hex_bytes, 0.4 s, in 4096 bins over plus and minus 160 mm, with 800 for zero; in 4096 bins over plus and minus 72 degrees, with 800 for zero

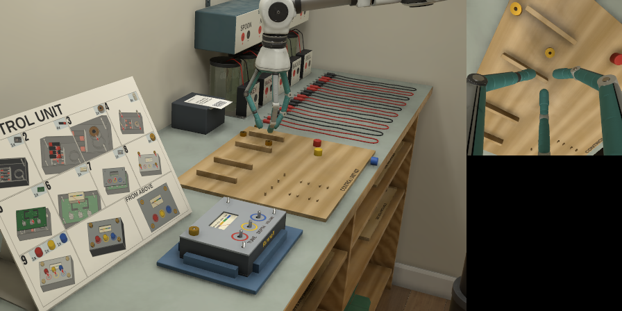R 114 542 1554, 0 100 0, 93 0 -37, 29, tips 0 -21 200, 18 11 200, -18 10 199. Base. Camera 616, 2 37 93, 100 -5 0

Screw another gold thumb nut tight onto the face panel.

8C27F082280A7F97F4D48800800800800800800800800800800800800
